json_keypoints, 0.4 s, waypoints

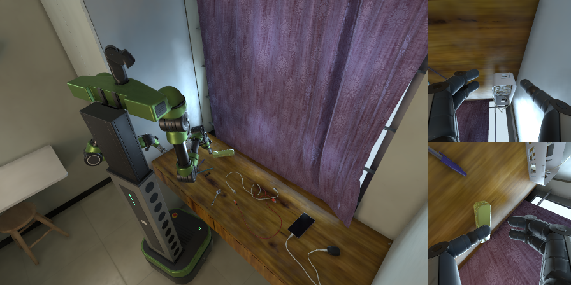R 490 -100 128, 62 17 -77, 54 61 57, 26, tips 0 -22 130, 12 21 131, -12 21 131. L 303 212 141, 46 -8 -89, 37 92 11, 70, tips 0 44 144, 12 -43 145, -12 -43 145. Base. Camera -585 -914 1279, 63 45 -64, 52 -85 -9
{"right": {"points": [415.7, -120.2, 220.2, 477.3, -113.7, 114.8, 502.3, -85.6, 141.2], "thumb": [0.0, -22.0, 129.7], "index": [11.5, 21.0, 130.9], "middle": [-11.5, 21.1, 130.8]}, "left": {"points": [248.7, 221.5, 247.3, 320.0, 253.1, 145.7, 287.0, 170.3, 136.3], "thumb": [0.0, 44.2, 143.8], "index": [11.5, -42.6, 145.3], "middle": [-11.5, -42.5, 145.4]}, "base": [0.0, 0.0, 0.000]}

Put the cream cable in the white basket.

{"right": {"points": [409.9, -166.6, 220.6, 458.2, -164.0, 108.3, 496.3, -159.8, 134.4], "thumb": [0.0, -22.4, 130.2], "index": [11.5, 21.3, 131.0], "middle": [-11.5, 21.4, 130.9]}, "left": {"points": [248.9, 221.6, 247.3, 320.2, 253.3, 145.6, 287.1, 170.2, 136.2], "thumb": [0.0, 43.5, 143.4], "index": [11.5, -42.5, 145.3], "middle": [-11.5, -41.8, 145.4]}, "base": [-0.1, 0.1, 0.000]}
